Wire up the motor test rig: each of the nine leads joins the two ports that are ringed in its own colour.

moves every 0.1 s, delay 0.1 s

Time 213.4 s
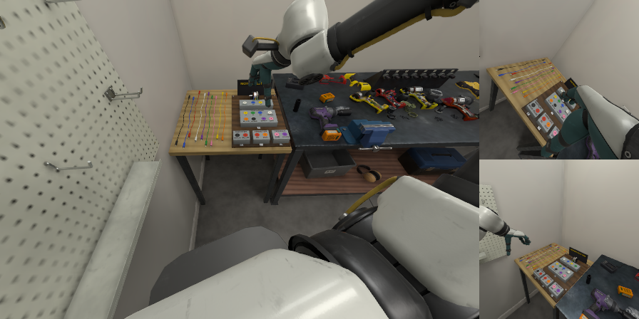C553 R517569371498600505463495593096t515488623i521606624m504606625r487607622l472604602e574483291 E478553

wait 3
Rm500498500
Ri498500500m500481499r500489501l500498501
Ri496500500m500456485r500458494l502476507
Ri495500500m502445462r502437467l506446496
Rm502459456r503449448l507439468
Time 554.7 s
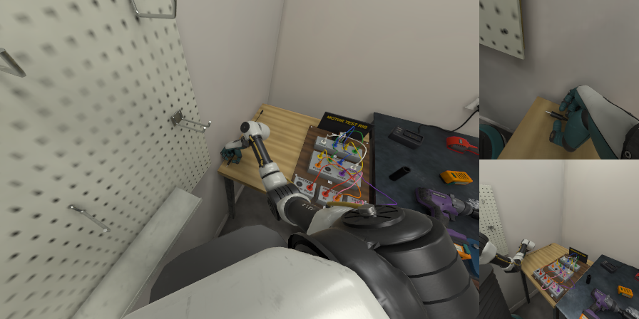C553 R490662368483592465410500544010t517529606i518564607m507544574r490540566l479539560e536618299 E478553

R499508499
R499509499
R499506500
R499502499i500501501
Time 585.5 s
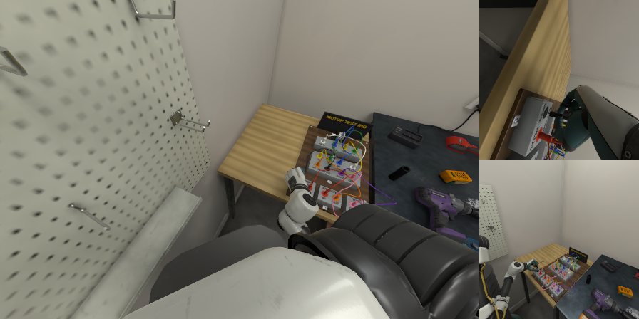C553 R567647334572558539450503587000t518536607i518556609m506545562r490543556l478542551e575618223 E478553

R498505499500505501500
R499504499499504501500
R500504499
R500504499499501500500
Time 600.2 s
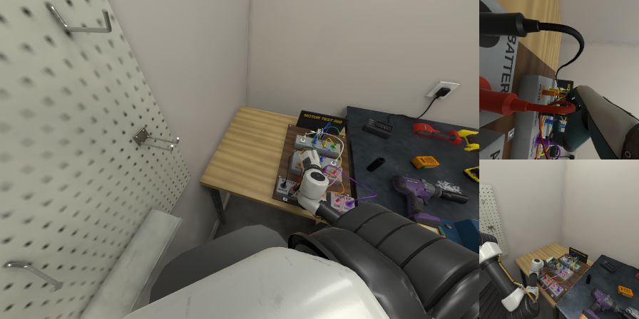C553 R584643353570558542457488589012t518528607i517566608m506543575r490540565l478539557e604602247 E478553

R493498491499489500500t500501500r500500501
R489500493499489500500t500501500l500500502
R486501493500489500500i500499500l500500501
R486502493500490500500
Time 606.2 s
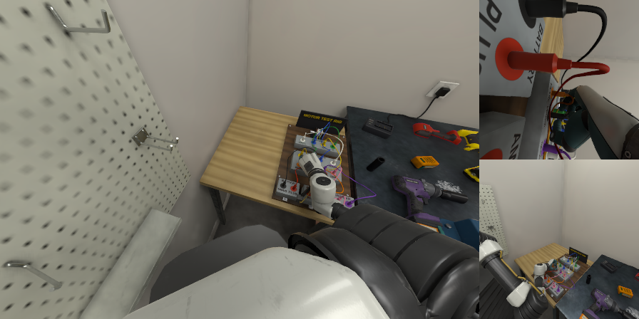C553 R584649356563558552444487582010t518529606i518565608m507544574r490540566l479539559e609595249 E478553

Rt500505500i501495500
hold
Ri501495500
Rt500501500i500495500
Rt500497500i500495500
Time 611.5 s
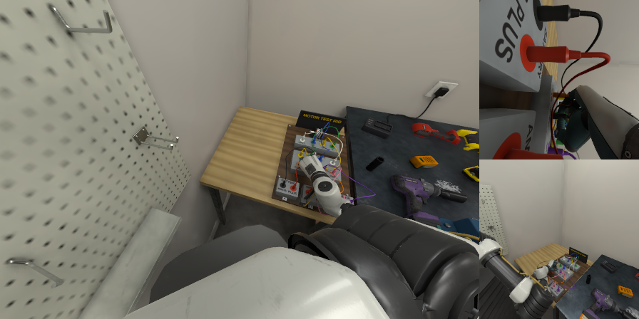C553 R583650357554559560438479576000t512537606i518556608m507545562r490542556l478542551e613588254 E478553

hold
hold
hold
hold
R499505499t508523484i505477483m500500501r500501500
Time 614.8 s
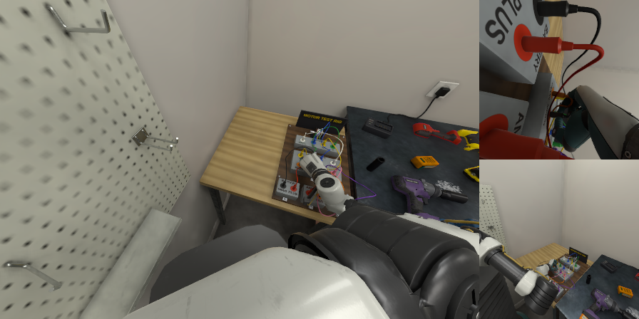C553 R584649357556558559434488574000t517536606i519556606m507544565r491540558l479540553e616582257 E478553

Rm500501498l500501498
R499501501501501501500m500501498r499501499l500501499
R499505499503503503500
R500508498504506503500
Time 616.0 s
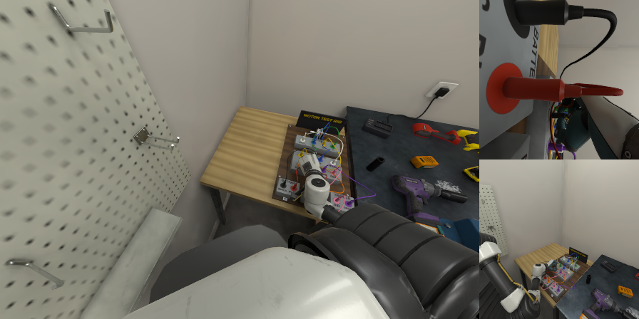C553 R584650356566559547455480587000t513537606i519556607m507545562r490543556l478542551e602604247 E478553

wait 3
R501508499499499499500
R501509499499497499500
R501510499499492499500
R501510499499488499500i505477483
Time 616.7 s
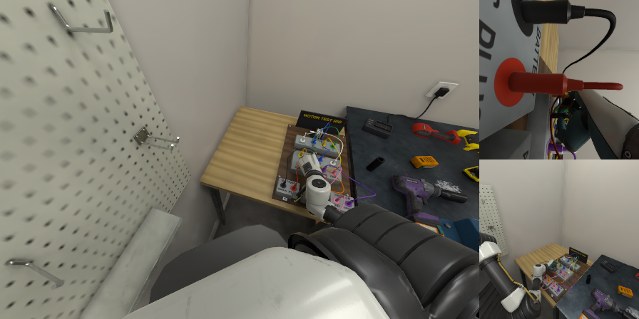C553 R584650356564558550452480585000t512537605i519556608m507545562r490543556l478542551e603603247 E478553

R501510499498487499500
R501509499498487499500
R501509498499490499500
R500509498499494498500
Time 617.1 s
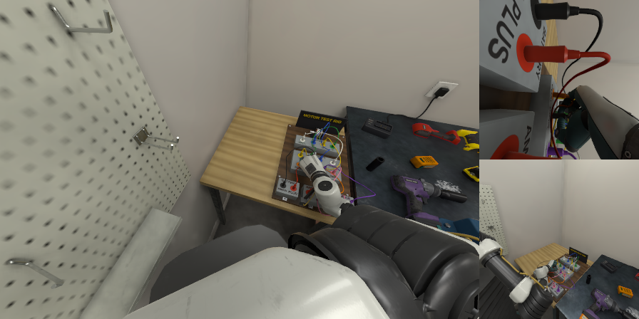C553 R584650357554559560438480576000t512537605i519556607m507545562r490543556l478542551e613589253 E478553

R500509498
hold
hold
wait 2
R500510498500501497500
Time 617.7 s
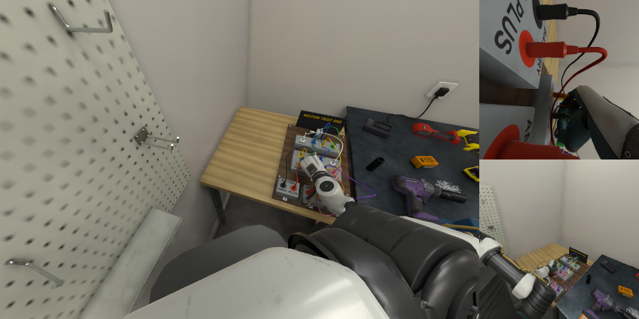C553 R584650357552560561436480574000t512537605i519556607m507545562r490543556l478542551e615585256 E478553

R499511498500503497500
R499511498499507497500
R499511499499511498500
R499511499499513498500
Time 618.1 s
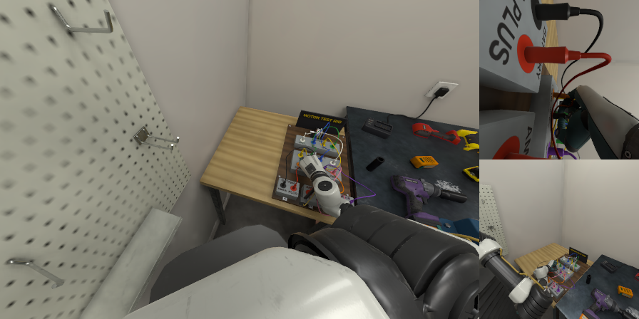C553 R584650357556560558441480578000t511537605i519556607m507545562r490543556l478542551e611591252 E478553

R499511499499513497500
R499511499499509497500
R499511499499505498500
hold
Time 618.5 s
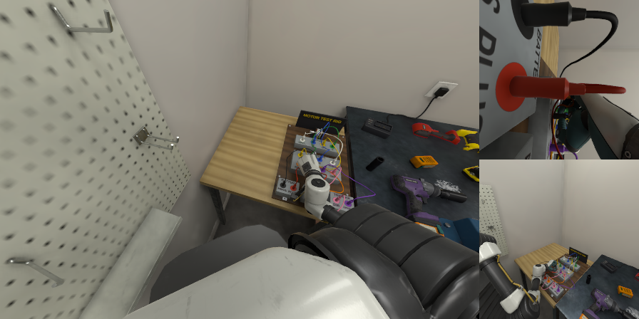C553 R584651357565559548455480587000t510537605i519556608m507545562r490543556l478542551e600605247 E478553

R500510499
hold
hold
hold
R500506499498501498500
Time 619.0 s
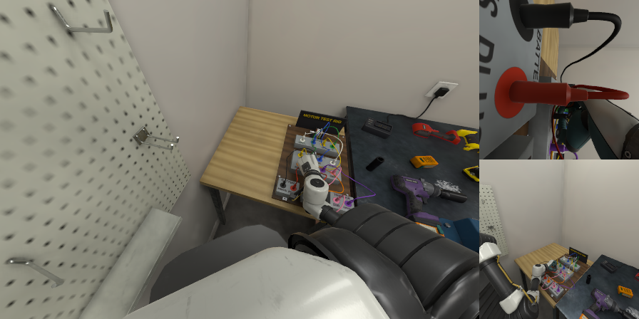C553 R584651357565559547455480587000t510537605i519556608m507545562r490543556l478542551e600605247 E478553

R499503499
R499499500499499498500
R499497500500496498500t510525483i505476482
R499496500500494498500
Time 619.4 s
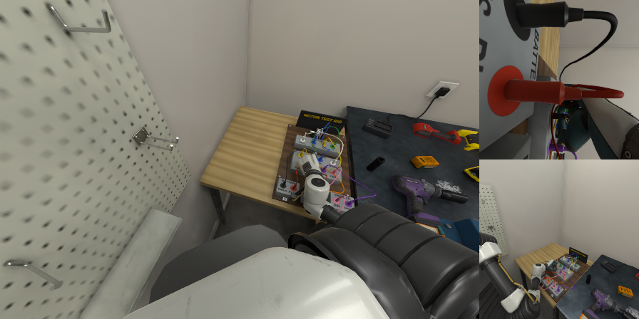C553 R584650356565560547454481587000t512537606i519556608m507545562r490543556l478542551e601604246 E478553

R498495499500495498500
R498495500500503499500
R498494500500510499500t508524484i505478483
Rt508526482i505476481
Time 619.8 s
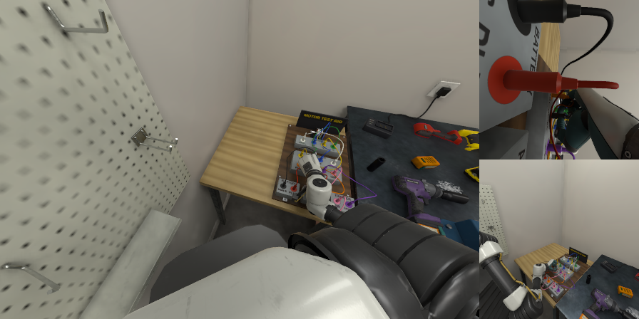C553 R584649355566559547454482587000t513537606i519555609m507545562r490543556l478542551e604601246 E478553

R497495499500501500500
R498497499500498501500
Rt508524484i505478483
R498498500500499500500t509526481i506476480
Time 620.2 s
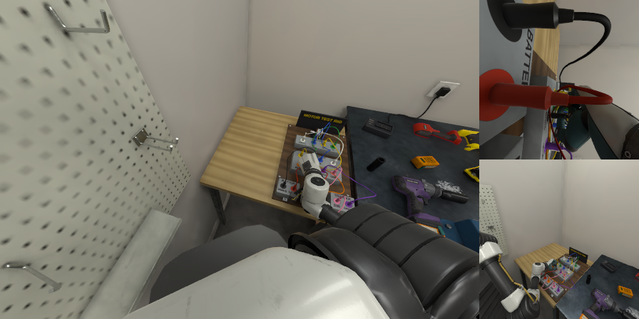C553 R584648355567559545457482588000t513537606i519556609m507545562r490543556l478542551e601605245 E478553

hold
Rt508525483i505477482
Rt507521487i504480486m500501499r500501499
Rt506517491i503484490m500501498r500501498l500501499
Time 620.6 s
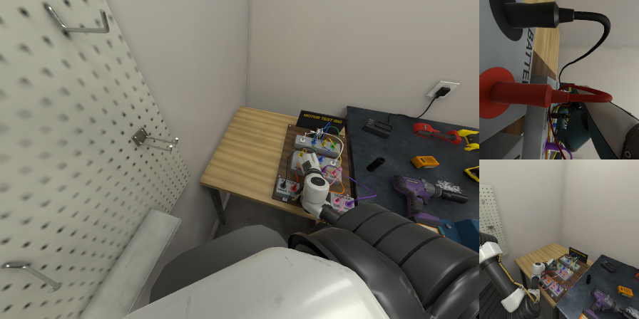C553 R584648355567559545456482588000t513537606i519556609m507545562r490543556l478542551e601604245 E478553

Rt506516491m500500499r500501499l500500499
Rt507519489i504482488
Rt506514492i502486491
Rt506513493i502487492m500500501r500500501l501500501
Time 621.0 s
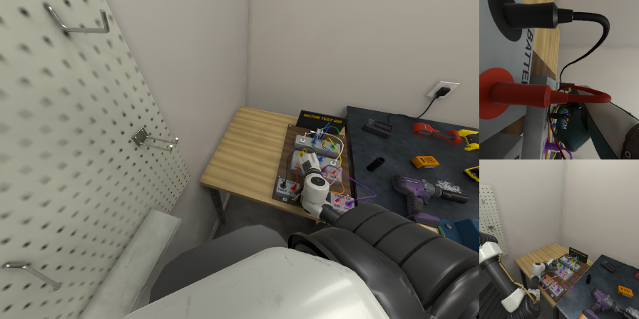C553 R584648355567559545456482588000t513536607i519555609m507545561r490544555l478542550e601604245 E478553

R499497500501498500500
R499496500500496500500t505512494i501488493
R499495500499500499500
R498494500499505499500t504513493i500487492
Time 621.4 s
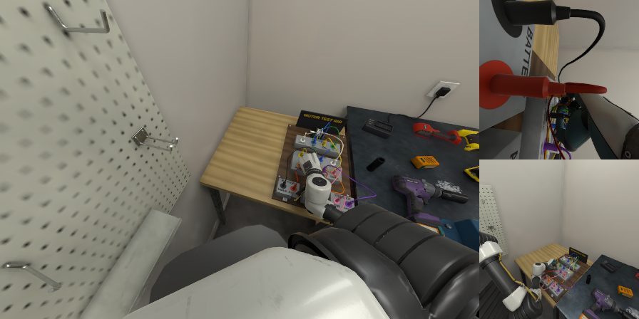C553 R584647355566559546454483587000t515536607i523556610m507545562r490544556l478542550e603602246 E478553

R496494500498504499500t504515492i499486490
R496495500497500498500t504514492
R498496501497498498500t504511494i501488492
R500498501
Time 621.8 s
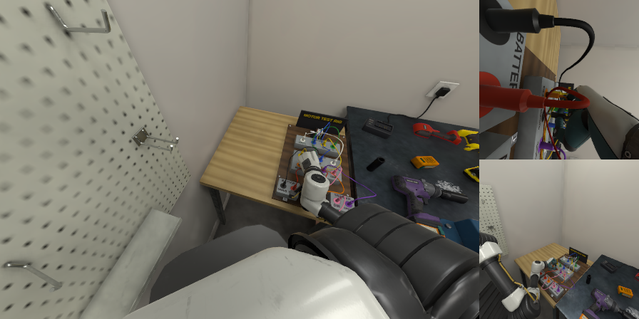C553 R583646355569559543456486589000t515536606i518556609m507545562r490544556l478542550e601604247 E478553

hold
Ri497489493
hold
hold
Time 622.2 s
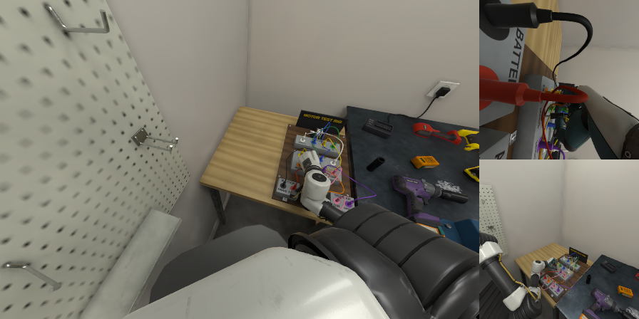C553 R584646355568559543456487589000t515536607i524555609m507545562r490544556l478542550e602603247 E478553

hold
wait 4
R499500501
R499501500
R499501496t504511495i496491494
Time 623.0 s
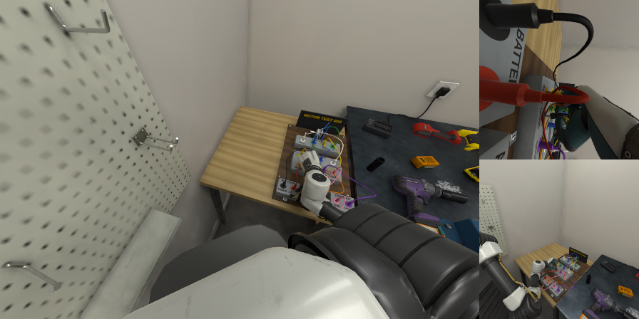C553 R584646356568559543456487589000t515536607i524555609m507545562r490544556l478542550e602604247 E478553

R498500492t504510495
R498499490
R497498489
R497498489
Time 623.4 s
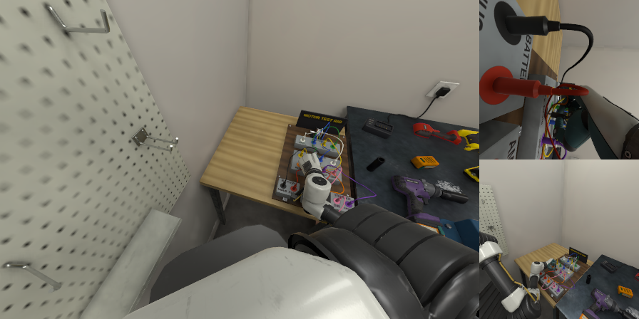C553 R583646352568559543456487589000t516536607i518556609m507545562r490544556l478542550e603602245 E478553

R497499488t503511495i503489494r499499500
R496499489t503513494i503487492
R495500489t503514493i502485491
R494503489t503516491i500484489
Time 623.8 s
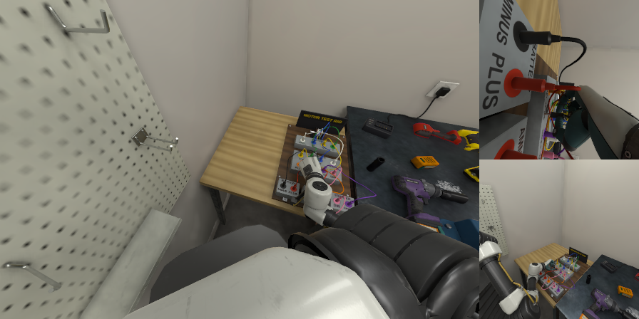C553 R582646348568559543456486589000t516537607i520556609m507545562r490543556l478542551e604600242 E478553

R494502491t504517490i504483488
R495495495t503513493i503486491
R498489500t503509495i502490494
R501489507
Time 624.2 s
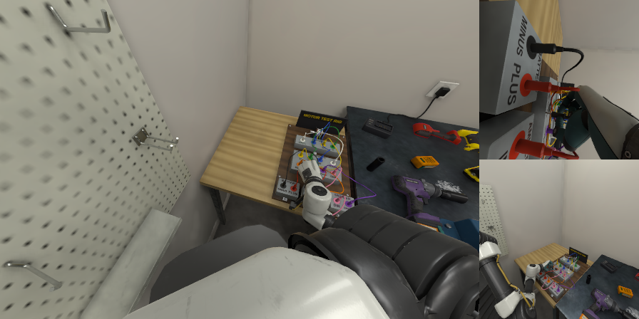C553 R581645344568559543456487589000t516536606i518556609m507545562r489543556l478542551e604600240 E478553

R502492511t503510496
R503495513
R503496513
R502497515
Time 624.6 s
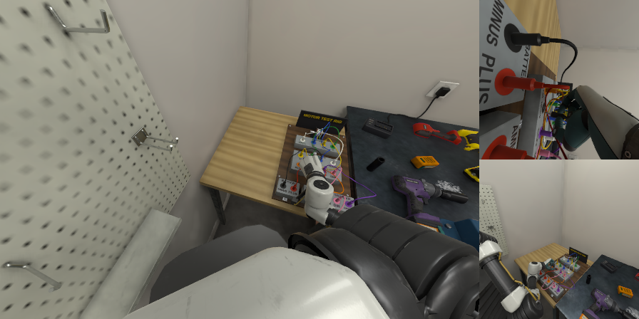C553 R583643349568559543456487589000t516536607i518556609m507545562r489543556l478542551e607597245 E478553

R501500517
R500501518
R500501516
R499500510
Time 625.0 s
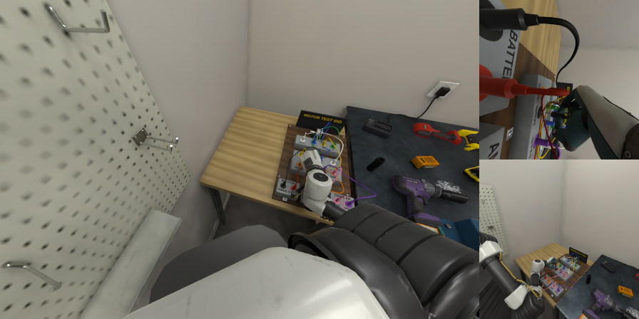C553 R584643356569559543456487589000t516536607i518556609m507545562r489543556l478542551e604601249 E478553

R499500505
R499499502
hold
hold
hold
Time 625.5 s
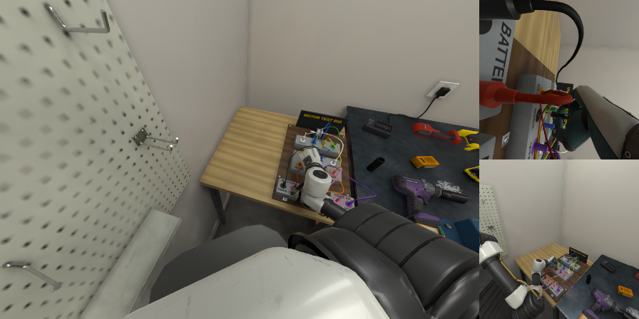C553 R584644357568559543456487589000t516536607i518556609m507545562r489543556l478542551e604602249 E478553

hold
R500487500500502500500
R501478499500505500500
R502482499500509500500t502511495i502489494
R503492499500514499500t502510495i502490494
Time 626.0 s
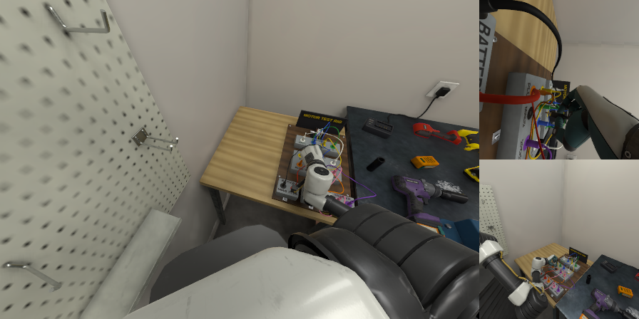C553 R585638356571559538462487591000t516536607i518556609m507545562r489543556l478542551e606599252 E478553

R503496499500517499500t502511495i502489494
R502497499500517500500
R503497499500517500500t502510495
R504498499500516500500
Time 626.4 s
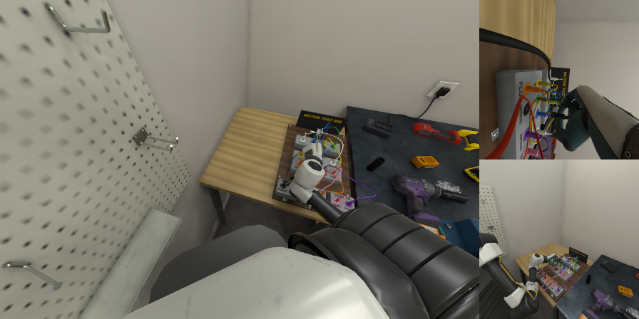C553 R587637355577559523482486597000t516536607i518556609m507545562r489543556l478542551e595611252 E478553

R503501499500516499500
R503503499500516499500
R503503499500516500500
R503503499500516500500
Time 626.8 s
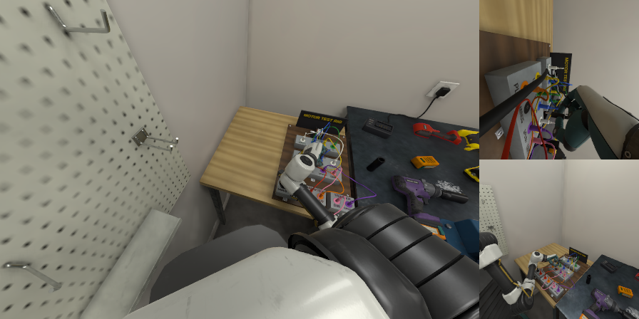C553 R589638354581559504505487599000t516536606i518556609m507545562r489543556l478542551e582620256 E478553

R502503499500515500500
R502502498500514500500
R502501499500509499500
R501500499500504499500
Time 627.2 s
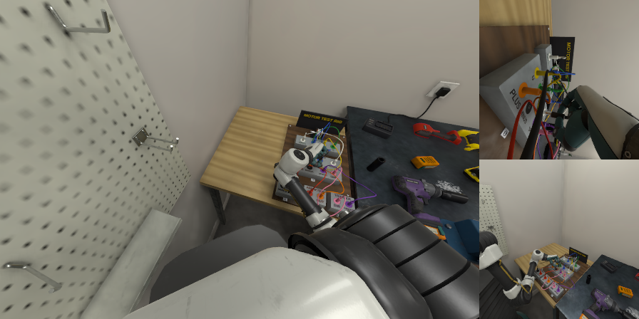C553 R591640353580559486526487596000t516536606i518556609m507545562r489543556l478542551e573625262 E478553

hold
R499498500500501500500
hold
hold
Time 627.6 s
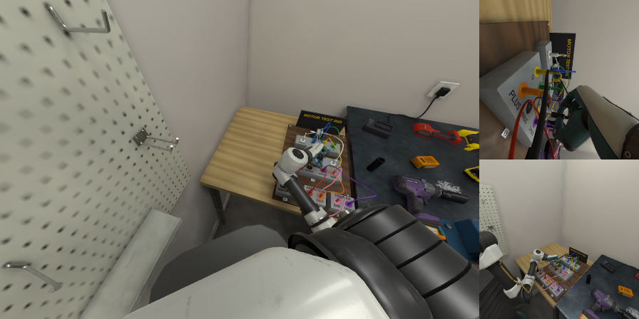C553 R591640353580559485528487595000t516536606i518556609m507545562r489543556l478542551e573625263 E478553

R499499500
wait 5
R499498499
hold
hold
hold
R494501499
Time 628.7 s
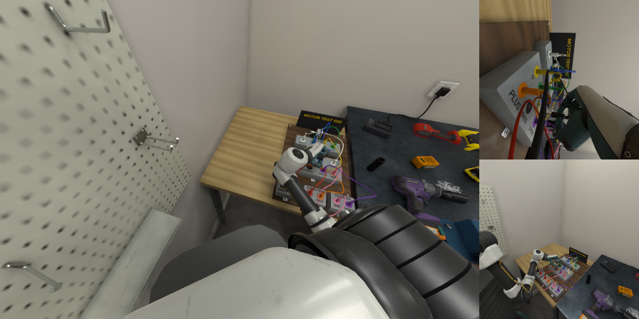C553 R591640352580559485528487595000t516536606i518556609m507545562r489543556l478542551e573625263 E478553

R488502499
R485503498
R485504499
R488507498
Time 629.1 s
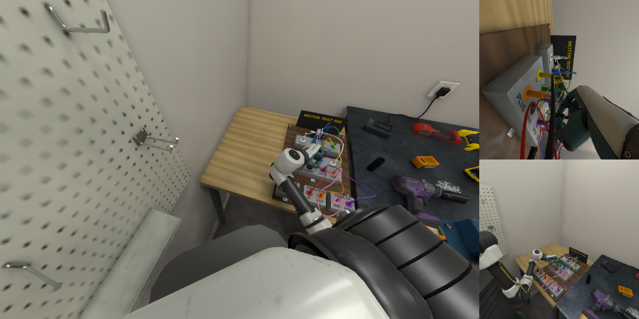C553 R587641352580559485528487595000t516536606i518556609m507545562r489543556l478542551e566627262 E478553

R491510499
R495510500
R498507502
R500503506
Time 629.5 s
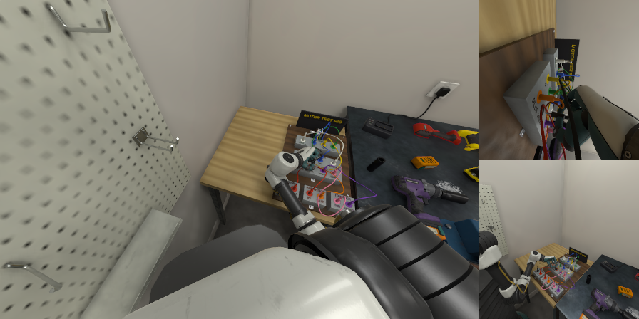C553 R584645352580559485528487595000t516536606i518556609m507545562r489543556l478542551e563628261 E478553

R502500509
R502498511
R502498510
R501498506
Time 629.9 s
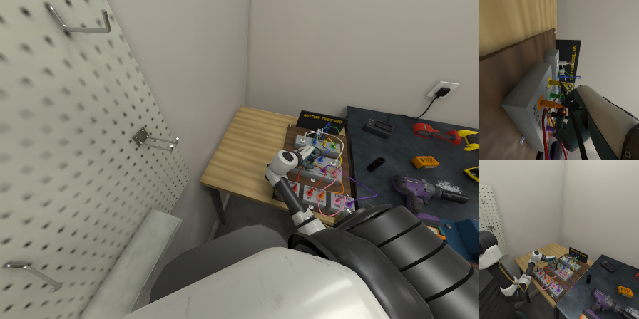C553 R585646356580559485528487595000t516536606i518556609m507545562r489543556l478542551e563628265 E478553

R500498501
R499497497
R499496495
R498495491
